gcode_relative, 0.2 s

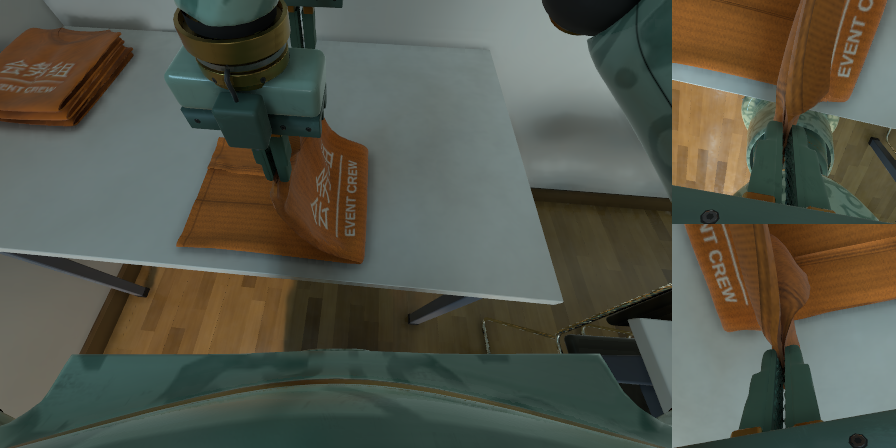R 573 46 236, 0 0 -100, 9 100 0, 4. L 365 67 234, 0 1 -100, -10 -100 -1, 5. Base. Head 0 63. Camera 174 1 469, 45 0 -89, 0 -100 0

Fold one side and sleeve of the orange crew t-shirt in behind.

T1 G91 G1 X-0.5 Y-5.1 Z0.3 A0.0 B0.0 C0.6 S0.0
T2 G91 G1 X-0.1 Y-6.6 Z0.1 A0.0 B0.0 C0.5 S0.0
M100 (base) 0.5 6.5 -0.1
